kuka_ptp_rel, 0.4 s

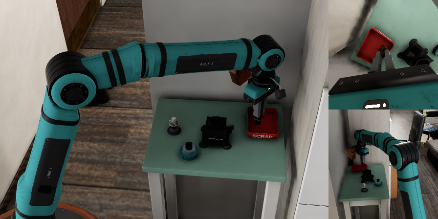R joints 2 18 83 0 80 -113, 835 -28 92, 0 0 -100, -93 -36 0, 11. Camera 255 -959 1065, 21 72 -66, 94 -32 -6

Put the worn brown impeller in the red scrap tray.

PTP_REL {A1 0.00, A2 0.34, A3 2.28, A4 0.00, A5 -2.62, A6 -0.01}
GRIP(0.0)
